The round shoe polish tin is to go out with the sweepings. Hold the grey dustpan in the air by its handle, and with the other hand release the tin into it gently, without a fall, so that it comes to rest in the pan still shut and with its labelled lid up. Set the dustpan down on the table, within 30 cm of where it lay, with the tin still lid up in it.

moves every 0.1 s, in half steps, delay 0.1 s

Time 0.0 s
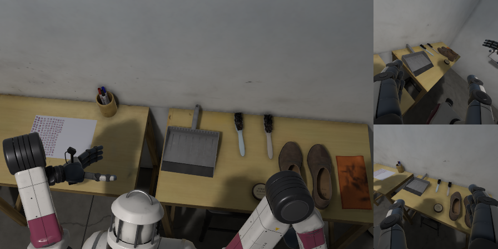C561 R573838360476537590595489530126t500425645i523574647m500574647r477574647e558748338 L421850405587534536547464419126t500576645i523426647m500426647r477426647e390755371

hold
Le471496488
Le429492471
Le401494457
Le394502450
Le394512448
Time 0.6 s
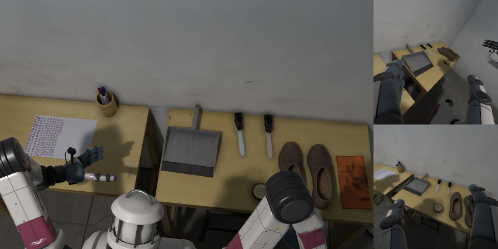C561 R573838360476537590595489530126t500425645i523574647m500574647r477574647e558748338 L421850405587534536547464419126t500576645i523426647m500426647r477426647e377754366

Le398520447
Le402530447
Le406538448
Le414546451
Le421552454
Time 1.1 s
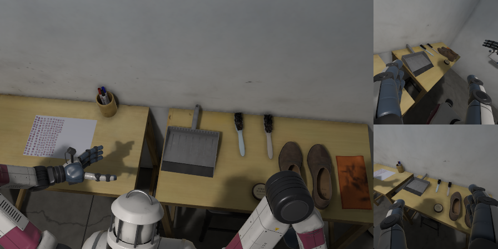C561 R573838360476537589595489530126t500425645i523574647m500574647r477574647e558748338 L421850405587534536547464419126t500576645i523426647m500426647r477426647e345763350

Le429556457
Le439558460
Le448558463
R505508505t500506500i500494500m500494500r500494500 L507506505498498500500t500493500i500507500m500507500r500507500e460554481
R516526518498502498500t500512500i500488500m500488500r500488500 L522522519492494501500t500488500i500512500m500512500r500512500e480552516
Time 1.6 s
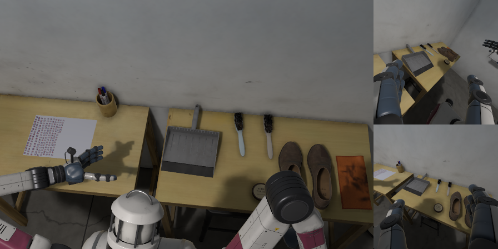C561 R573838360476538589595489530126t500425645i523573647m500573647r477573647e558748338 L421851405587534536547464419126t500576645i523426647m500426647r477426647e332775342

R524550531494506497500i500489500m500489500r500489500 L540538535484492500500t500488500i500512500m500512500r500512500e496554548
R525570544492508497500t500509499i500490499m500490499r500490499 L554552549480488499500t500491500i500511500m500511500r500511500e507564569
R516580548492508497500t500507499i500496499m500496499r500496499 L561558558478486501500t500493500i500511500m500511500r500511500e516572579
R502582547493510495500t500506500i500496500m500496500r500496500 L561558556476484501500t500494500i500511500m500511500r500511500e517578573
R491580541493510495500t500501500 L560554552478486501500t500494500i500511500m500511500r500511500e516590565
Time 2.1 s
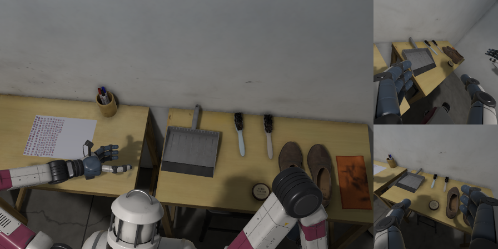C561 R578854370481542589596488526102t500439645i523558646m500558646r477558646e565757344 L433862417583540538554453431098t500561646i523445647m500445647r477445647e331791355

R482568534493508495500t500510502i500491501m500491501r500491501 L551548545480488499500t500493500i500511500m500511500r500511500
R480558530492506497500t500502500i500497500m500497500r500497500 L541540540482490500500t500492499i500511500m500511500r500511500
R481552526492506497500t500502500 L536534537484490498500t500491499i500511500m500511500r500511500
R478562527492508497500t500514500i500493500m500493500r500493500 L541540546482490500500t500490500i500512500m500512500r500512500e528578534
R471576535491510495500t500499499i500501500m500501500r500501500 L548552563476490499500t500490500i500512500m500512500r500512500e550564553
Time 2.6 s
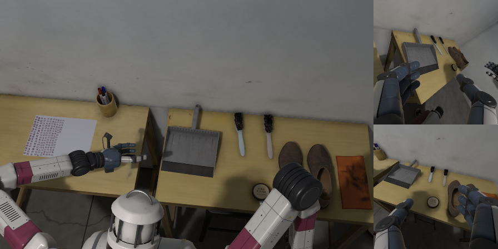C561 R574871378488548587597486521092t500444646i523554647m500554647r477554647e568767352 L446874428580547537560441446072t500551645i523461647m500461647r477461647e337810368

R470588543491512495500t500498499i500502500m500502500r500502500 L553562575470490498500t500490500i500510500m500510500r500510500e565564559
R480594546489512494500 L556564580468494496500t500490500i500506500m500506500r500506500
R488594547489510494500 L552564579469496494500t500489500i500504500m500504500r500504500
R490590547491510495500 L550562579469496492500t500488500
R492584545491510495500 L547558575471498492500t500497499i500503499m500503499r500503499
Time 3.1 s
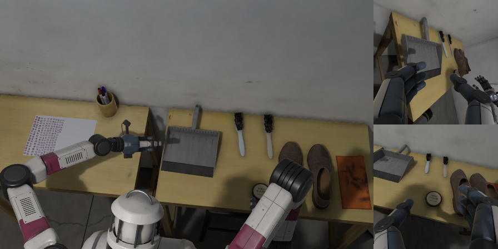C561 R568895390499556583598483512092t500444645i523554647m500554647r477554647e569784363 L459890447579555527561428467047t500537645i523472647m500472647r477472647e353831381

R493576541491508495500 L544554566475498493500t500487497i500508498m500508498r500508498
R493566535492506497500 L537546557479498493500t500498500i500500499m500500499r500500499
R494554528494506497500 L532538547483498494500t500488498i500504499m500504499r500504499
R495538520496504498500 L524526533488498496500t500500501i500496501m500496501r500496501
Re484512512
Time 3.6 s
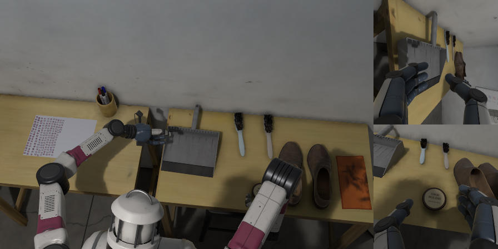C561 R567913400506561579598481507093t500444645i523554647m500554647r477554647e565799371 L469902462583554516556419484032t500526644i523477646m500477646r477477646e378846388

hold
L500500500500498500500
hold
R502502500
hold
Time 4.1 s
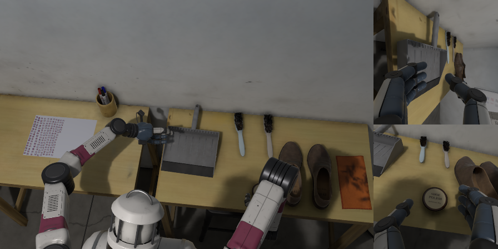C561 R567914400507561579598480507093t500444645i523554647m500554647r477554647e563801372 L470903463582554516556419486037t500528645i523474647m500474647r477474647e382847389

R501510506t500504500i500499500m500499500r500499500
R502526518t500513500i500495500m500495500r500495500
R502540529t500504500i500499500m500499500r500499500
R502546534t500513500i500494500m500494500r500494500
R502542531t500496500i500499500m500499500r500499500
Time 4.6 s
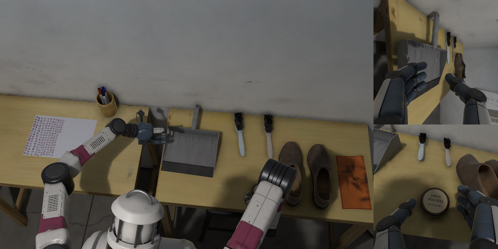C561 R567920405507561579598480507083t500451645i523552647m500552647r477552647e563805373 L470903463582554516556419486037t500528645i523474647m500474647r477474647e382847389

R503534523t500503500i500496500m500496500r500496500
R502522514t500493500i500502500m500502500r500502500
R499510506
hold
Rt500502500i500496500m500496500r500496500
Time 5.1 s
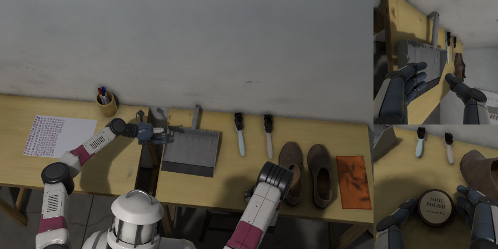C561 R568927409507561579598480507083t500450645i523551647m500551647r477551647e562812374 L470903463582554516556419486037t500528645i523474647m500474647r477474647e382847389

Rt500505500i500489500m500489500r500489500
hold
Rt500503500i500496500m500496500r500496500
Ri500497500m500497500r500497500
Rt500503500i500497500m500497500r500497500
Rt500517498i500490499m500490499r500490499
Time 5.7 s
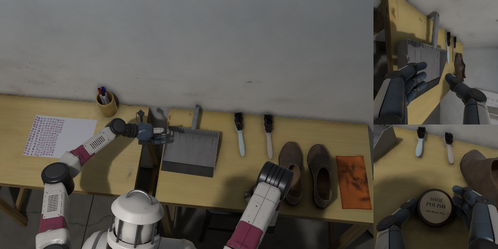C561 R568927409507561579598480507071t500453645i523542647m500542647r477543647e562812374 L470903463582554516556419486037t500528645i523474647m500474647r477474647e382847389

Rt500531494i500484497m500484497r500483497
Rt500531493i500485497m500485497r500481497
Rt500528494i500487498m500484498r500478497
Rt500519497i500496500m500486498r500480498
Rt500511499i500503501m500489499r500483499
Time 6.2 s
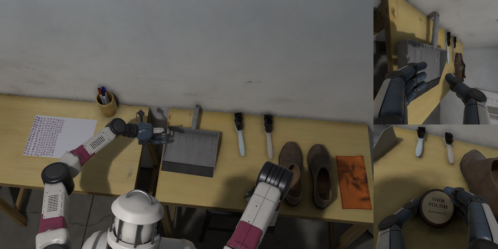C561 R568927409507561579598480507061t500459644i523523644m500538647r477545647e562812374 L470903463582554516556419486037t500528645i523474647m500474647r477474647e382847389

Rt500504500i500508502m500493499r500487499
Rt500500501i500510502m500496500r500490500
R500490500t500500501m500498500
R498472502t500501500i500505501
R494450503
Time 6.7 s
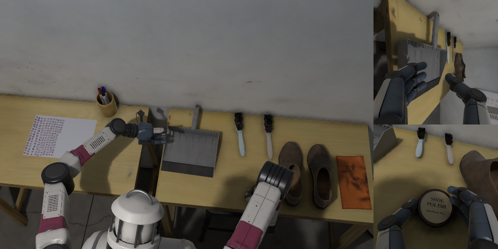C561 R568924409507561579598480507064t500454645i523533647m500536647r477542647e562810374 L470903463582554516556419486037t500528645i523474647m500474647r477474647e382847389

R491430505t500504500i500501500m500498500e488428496
R487418510t500507499i500499499m500497499r500492499
R482412516
R472418529500498500500i500499500m500498500
R460430547500492500500t500506500
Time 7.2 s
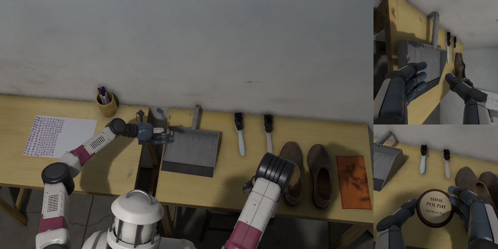C561 R563904413507561579598480507063t500454645i523533646m500535646r477541647e558788372 L470903463582554516556419486037t500528645i523474647m500474647r477474647e382847389

R448450562500486500500t500505500i500501500m500499500r500493499
R442470571500482500500t500504500i500501500e459472505
R442484571500480500500e463488509
R444488571500480500500t500503500i500501500r500494500e471494508
R449490564500482500500e479500507
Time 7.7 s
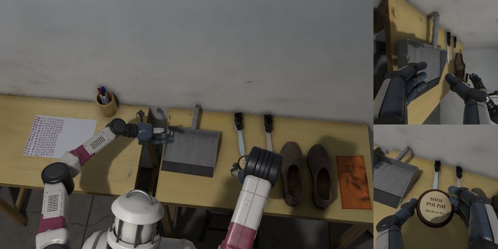C561 R550896429496562579596480521064t500454645i523534646m500535646r477541647e550781372 L470903463582554516556419486037t500528645i523474647m500474647r477474647e382847389

R454492557500484500500e485502506
R462494547500488500500e487504506
R469494540500490500500t500504500e489502505
R476496527500492502500e494504503
Re498504502
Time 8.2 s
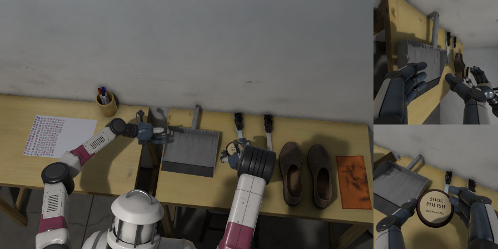C561 R540894443486562578593480532064t500454645i523534646m500535646r477541647e545782374 L470903463582554516556419486037t500528645i523474647m500474647r477474647e382847389

hold
hold
hold
R500498500 L500500500
L500498500
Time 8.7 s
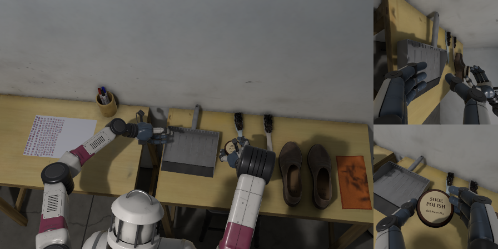C561 R539894443485562577592481533064t500454645i523534646m500535646r477541647e545782374 L470903463582554516556419486037t500528645i523474647m500474647r477474647e382847389

Re502498498 Le494508499
R500498500e502500498 L500498500e488512502
Re501500496 Le483510506
Re501498496 L500496502e479508509
R500496500e501498494 Le476512511
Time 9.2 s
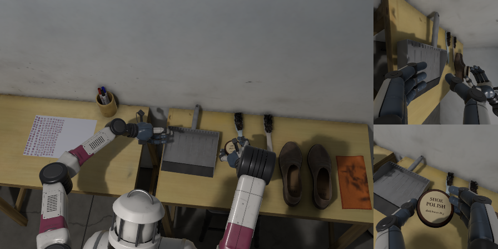C561 R539894443485562577592481533064t500454645i523534646m500535646r477541647e545782374 L470903463582554516557419486037t500528645i523474647m500474647r477474647e380848390

Re501500494 Le472514513
Re501500494 L500498500e472514517
R500496502e501500494 Le470514516
Re501500492 L500496500e471514518
Re501502492 Le471516518
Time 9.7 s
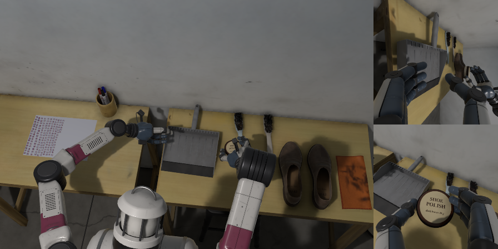C561 R539893443485562577592481533064t500454645i523534646m500535646r477541647e545782372 L470902463582554517557419486037t500528645i523474647m500474647r477474647e373852394

Re503502492 Le473516521
Re503502492 Le473516521
R500500500e501504492 Le475516521
Re501504492 L500500500e477516519
Re501504492 Le482514518
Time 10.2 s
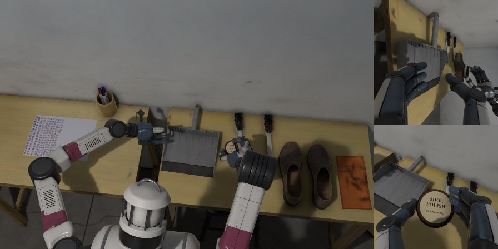C561 R539894443485562577593481533064t500454645i523534646m500535646r477541647e545783370 L470902463582555516557419486037t500528645i523474647m500474647r477474647e366856399

R500500500e501504492 L500502500e484514514
R500502500e501506494 Le488512513
Re501506496 L500504500e491510511
R500504500 Le493508507
hold
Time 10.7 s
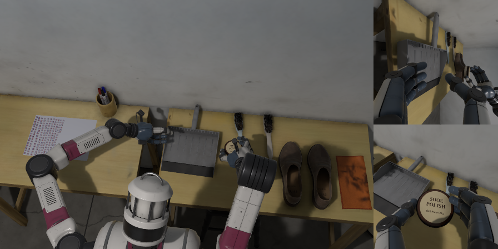C561 R539894443485562577592481533064t500454645i523534646m500535646r477541647e545784369 L470903463582554516557419486037t500528645i523474647m500474647r477474647e362859403

hold
hold
hold
hold
hold
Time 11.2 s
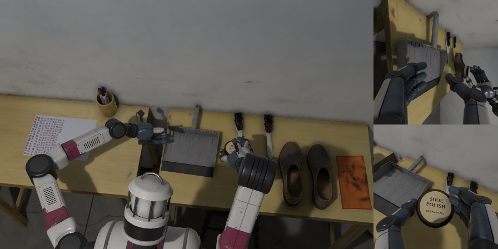C561 R539894443485562577592481533064t500454645i523534646m500535646r477541647e545784369 L470903463582554516556419486037t500528645i523474647m500474647r477474647e361859403

R500500500 L505500521
L510500546
L520504565
L525506574e569520529
L530514577e581524529
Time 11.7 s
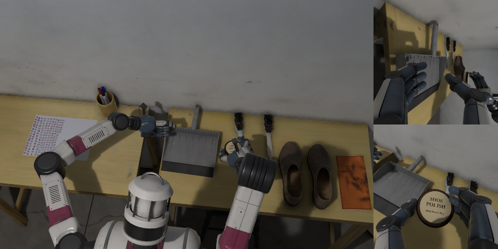C561 R539894443485562577592481533064t500454645i523534646m500535646r477541647e545784369 L473903473583554516556418486037t500528645i523474647m500474647r477474647e368861406

L533522573e589522528
L534526563e590520522
L534526553e589516515
L529524542e583512511
L524522533e574508507
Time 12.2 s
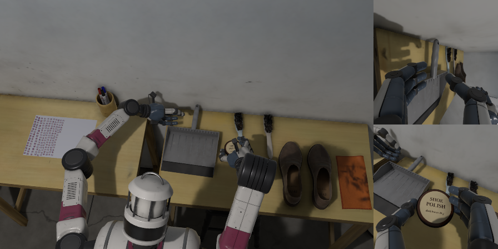C561 R539894443485562577592481533064t500454645i523534646m500535646r477541647e545784369 L482909491583554515556418486037t500528645i523474647m500474647r477474647e395867413

L514514520e546504504
L505506509e516502502
hold
hold
hold
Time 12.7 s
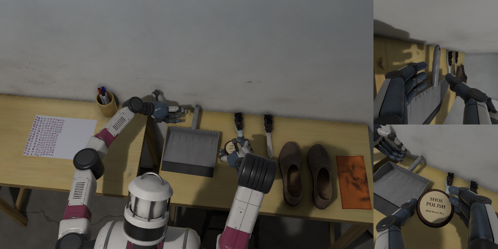C561 R539894443485562577592481533064t500454645i523534646m500535646r477541647e545784369 L484911493582554516556419486037t500528645i523474647m500474647r477474647e401868413

hold
L500498500
hold
Le494504503
R500498500
Re501500496 Le487504506
hold
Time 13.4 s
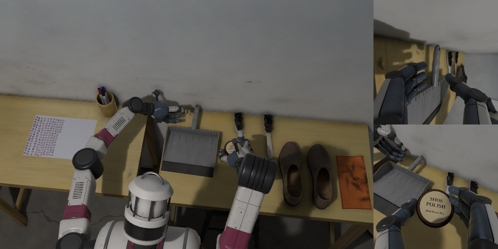C561 R539894443485562577592481533064t500454645i523534646m500535646r477541647e545784368 L484911493582554516557419486037t500528645i523474647m500474647r477474647e400868413

Re501502496 Le485506508
hold
Re501502496 Le485508508
Re461500507
Re413502521 Le487506508
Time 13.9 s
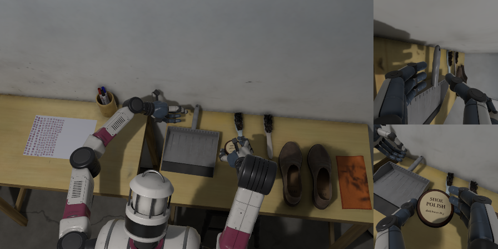C561 R539894443485562577592481533064t500454645i523534646m500535646r477541647e545784367 L484910493582554516556419486037t500528645i523474647m500474647r477474647e397869415

Re396506525
R500500500e404514524
Re421518520
Re437518516
Re450516512
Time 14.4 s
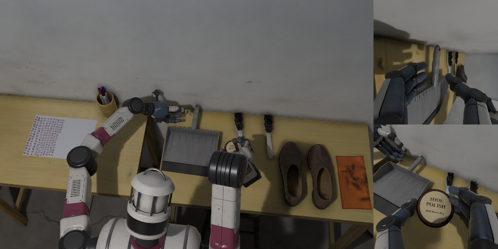C561 R539894443485562577592481533064t500454645i523534646m500535646r477541647e523787373 L484910493582554516557419486037t500528645i523474647m500474647r477474647e394870417

Re461514509
R500502500
Re481508506 L500500500
hold
hold
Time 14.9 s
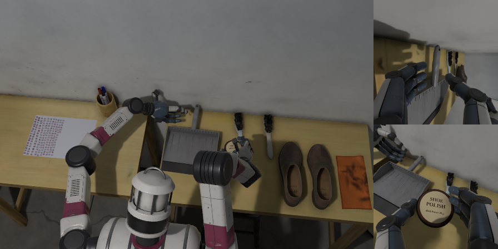C561 R539894443485562577592481533064t500454645i523534646m500535646r477541647e514790375 L484910493582554516556419486037t500528645i523474647m500474647r477474647e392871418

hold
hold
hold
R498502500
R492506503500498498500e502504502
R479512509500496498500e510502503
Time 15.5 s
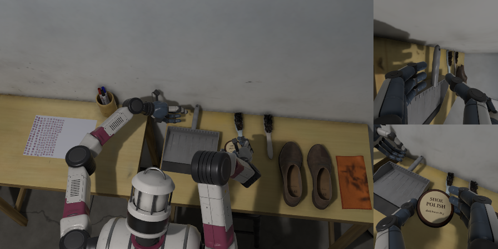C561 R539894443485562577592481533064t500454645i523534646m500535646r477541647e513790376 L484911493582554516556419486037t500528645i523474647m500474647r477474647e392871418

R461520517500494500500e519504507
R447526521500492502500e529504510
R432530524500492500500e535508513
R422530526500494500500e541508513
R416528523500496500500e546512516
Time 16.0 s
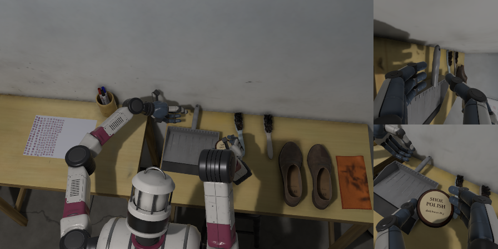C561 R528900448481562577590480538064t500454645i523534646m500535646r477541647e518791378 L484911493582554516556419486037t500528645i523474647m500474647r477474647e392871418

R421522520e548514516
R427516517500502500500e546520518
R436510514500506502500e544520518
R442506511500508502500e544522518
R449502507500510500500e548530520
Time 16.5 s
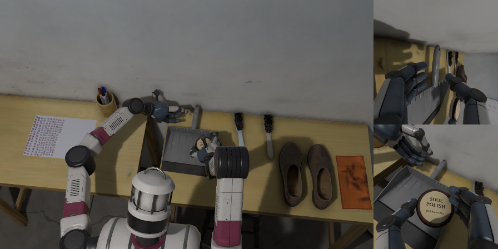C561 R508905454482562577591480537064t500454645i523534646m500535646r477541647e529795382 L484911493582554516556419486037t500528645i523474647m500474647r477474647e392871418

R455500506500510500500e560536522
R459496505500510500500e566542523
R466492500500512500500e575556526
R472490496500510500500e576564524
R480488495500508500500e574566520
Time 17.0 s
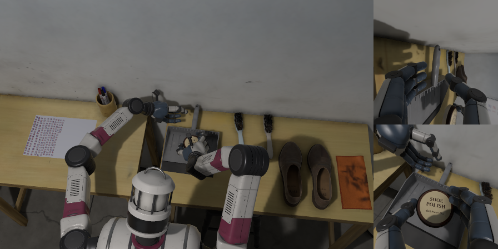C561 R496905455490562578594481528064t500454645i523534646m500535646r477541647e544805388 L484910493582554516556419486037t500528645i523474647m500474647r477474647e392871418

R487488494e563562514
R489490493502502500500e549552510
R493490495e533540506
R495494495e520528505
Re510514501
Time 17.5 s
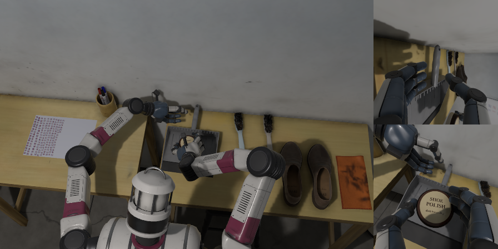C561 R492902453493562579595480524064t500454645i523534646m500535646r477541647e558820391 L484911493582554516556419486037t500528645i523474647m500474647r477474647e392871418

hold
hold
R500500500
hold
L502500500
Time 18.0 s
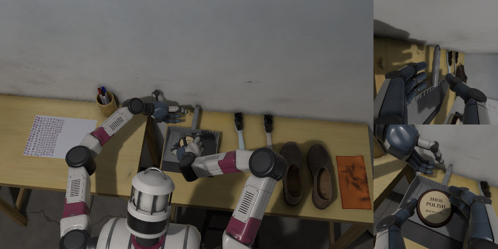C561 R492902453493561579595480524064t500454645i523534646m500535646r477541647e560821391 L484911493582554516556419486037t500528645i523474647m500474647r477474647e392871418

L509510505499500490500
L523526511499498478500
L530538514498496469500
L534536515498496467500
L539530511499496476500e562548490
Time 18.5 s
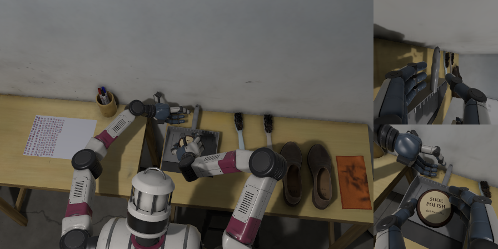C561 R492902453493561579595480524064t500454645i523534646m500535646r477541647e560821391 L488915495589543516545412488037t500528645i523473647m500473647r477473647e398879416

L544526506500496484500e564528492
L542518503e553510495
L534506498
L520502499
hold
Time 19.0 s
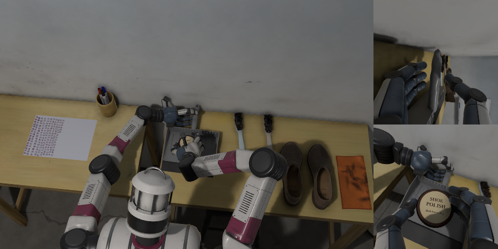C561 R492901453493561579595480524064t500454645i523534646m500535646r477541647e560821391 L498920496593531518533406489037t500528645i523473647m500473647r477473647e413885415

hold
Lt500497500i500503500m500503500r500503500
Lt500495500i500505500m500505500r500505500
hold
Lt500495500i500505500m500505500r500505500
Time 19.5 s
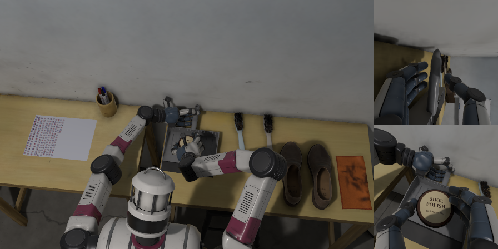C561 R492901453493561579595480524064t500454645i523534646m500535646r477541647e560821391 L499920496593531518534406489031t500526645i523476647m500476647r477476647e414885414

Lt500495500i500505500m500505500r500505500
L500500498t500495500i500501500m500505500r500505500
Lt500495500i500499500m500505500r500505500
L500500500t500495500m500501500r500505500
Lt500499500i500501500r500501500
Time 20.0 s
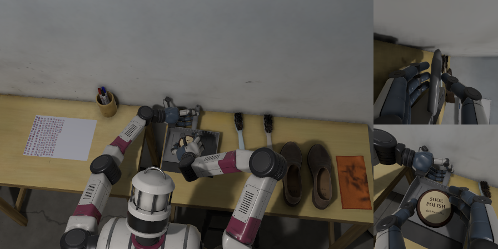C561 R492901453493561579595480524064t500454645i523534646m500535646r477541647e560821391 L499920496593531518534406489021t500520645i523478647m500481647r477482647e414885414

Lt500489496i500508498m500507498r500506498
Lt500478489i500514496m500515495r500512495
Lt500469482i500519493m500520492r500518492
Lt500470483
Li500518493m500520492r500518493
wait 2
L499486494498500500500
L500472488494500501500
